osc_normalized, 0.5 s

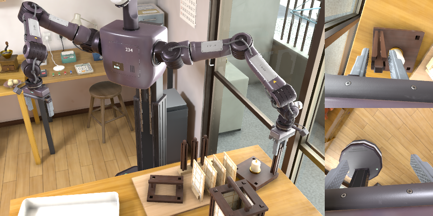R 451 -255 1077, 0 0 -100, 0 -100 0, 110. L 132 751 959, 0 0 -100, 87 -50 0, 34. Base. Camera 1355 784 1879, -76 -37 -53, -43 90 -1

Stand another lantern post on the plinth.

[0.000, 0.000, 0.000, 0.000, 0.000, 0.000, -1.00, 0.058, -0.234, 0.510, 0.004, 0.002, -0.130, 0.38, 0.000, 0.000, 0.000]
